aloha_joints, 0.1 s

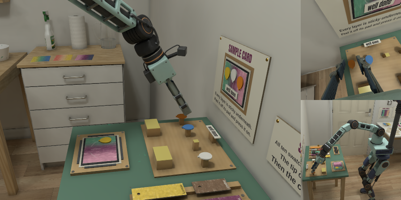R joints -14 66 20 61 -51 33 -126, 768 260 75, 51 2 -86, 3 -100 -1, 44. Torso joints 392. Camera 564 -470 428, 12 90 -41, 99 -13 1
[-0.236, 1.150, 0.342, 1.056, -0.887, 0.581, -2.198, 0.32, 0.392]

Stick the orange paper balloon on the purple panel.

[-0.238, 1.156, 0.341, 1.049, -0.885, 0.582, -2.200, 0.32, 0.392]
